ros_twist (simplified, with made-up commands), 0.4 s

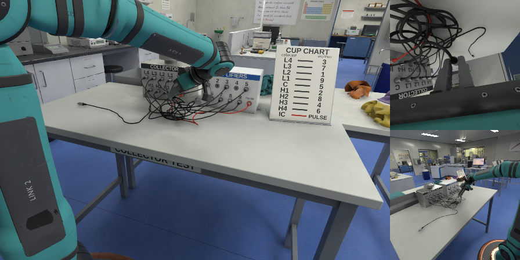R 578 -66 115, 18 75 -63, -97 24 1, 12. Camera -182 -386 364, 86 26 -43, 30 -95 3

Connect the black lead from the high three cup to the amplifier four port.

twist: {linear: {x: 0.068, y: -0.189, z: 0.058}, angular: {x: 0.00, y: 0.01, z: -1.04}}
gripper: {position: 0.000}
